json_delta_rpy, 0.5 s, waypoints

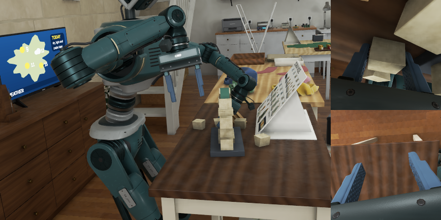R 304 -366 290, 19 -19 -96, -98 -14 -17, 66. L 305 236 22, -57 -13 -81, 22 -97 0, 48. Base. Camera 522 -1350 522, -27 93 -26, 96 26 -7

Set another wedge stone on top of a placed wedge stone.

{"left": {"position": {"x": 0.0, "y": -0.2, "z": 15.1}, "grip": 0.32}, "base": {"forward": 0.1, "left": -0.6, "turn_left": 0.0}}
